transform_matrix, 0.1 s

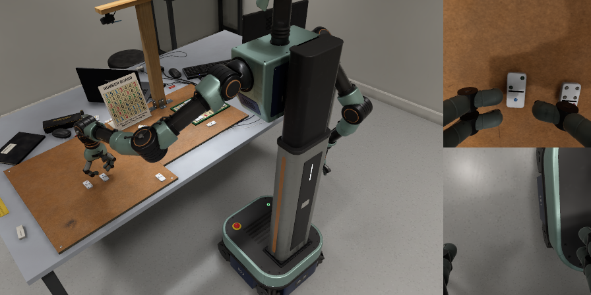R 2 -309 447, 0 0 -100, 9 100 0, 126, tips 0 -75 146, 12 74 147, -12 74 147. L 402 635 789, 0 0 -100, -9 100 0, 27, tips 0 23 130, 12 -21 131, -12 -21 131. Base. Camera -756 879 1793, 61 -46 -64, -62 -78 -3
right matrix: -0.996 0.087 0.001 0.002 0.087 0.996 0.002 -0.309 -0.001 0.002 -1.000 0.447; gripper: 0.126; thumb: 0.000 -0.075 0.146; index: 0.012 0.074 0.147; middle: -0.012 0.074 0.147
left matrix: -0.996 -0.089 0.003 0.402 -0.089 0.996 0.003 0.635 -0.003 0.003 -1.000 0.789; gripper: 0.027; thumb: 0.000 0.023 0.130; index: 0.012 -0.021 0.131; middle: -0.012 -0.021 0.131
base: 0.000 0.000 0.000

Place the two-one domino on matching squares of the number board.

left matrix: -0.997 -0.080 0.003 0.402 -0.080 0.997 0.002 0.635 -0.003 0.002 -1.000 0.788; thumb: 0.000 0.022 0.130; index: 0.012 -0.022 0.131; middle: -0.012 -0.021 0.130
